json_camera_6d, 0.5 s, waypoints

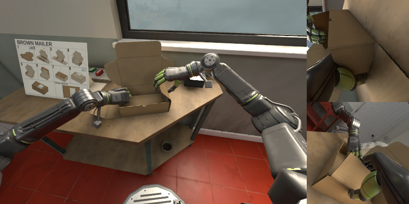R 47 -63 533, -43 52 74, -90 -20 -38, 58, tips 13 9 124, 21 82 126, 4 82 125, -12 82 122, -27 87 109. L -159 -19 598, -9 -9 99, -99 9 -8, 0, tips 15 -38 124, 21 -51 126, 3 -49 123, -12 -48 121, -27 -52 108. Base. Head -5 44. Camera 422, 0 -72 -69
{"right": {"position": [0.047, -0.063, 0.533], "rotation": [0.051, 0.827, -0.559, -0.904, -0.200, -0.379], "gripper": 0.058, "thumb": [0.013, 0.009, 0.124], "index": [0.021, 0.082, 0.126], "middle": [0.004, 0.082, 0.125], "ring": [-0.012, 0.082, 0.122], "little": [-0.027, 0.087, 0.109]}, "left": {"position": [-0.159, -0.019, 0.598], "rotation": [0.083, 0.992, 0.100, -0.992, 0.091, -0.085], "gripper": 0.000, "thumb": [0.015, -0.038, 0.124], "index": [0.021, -0.051, 0.126], "middle": [0.003, -0.049, 0.123], "ring": [-0.012, -0.048, 0.121], "little": [-0.027, -0.052, 0.108]}, "base": [0.000, 0.000, 0.000], "head": [-0.092, 0.764]}

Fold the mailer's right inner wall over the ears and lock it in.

{"right": {"position": [0.084, -0.082, 0.521], "rotation": [0.043, 0.833, -0.552, -0.903, -0.203, -0.378], "gripper": 0.051, "thumb": [0.016, 0.011, 0.125], "index": [0.021, 0.078, 0.126], "middle": [0.004, 0.077, 0.125], "ring": [-0.012, 0.077, 0.122], "little": [-0.028, 0.083, 0.109]}, "left": {"position": [-0.157, -0.010, 0.604], "rotation": [0.077, 0.989, 0.123, -0.993, 0.087, -0.078], "gripper": 0.000, "thumb": [0.020, -0.076, 0.102], "index": [0.019, -0.027, 0.113], "middle": [0.005, -0.043, 0.119], "ring": [-0.011, -0.043, 0.119], "little": [-0.027, -0.052, 0.108]}, "base": [0.000, 0.000, 0.000], "head": [-0.092, 0.764]}
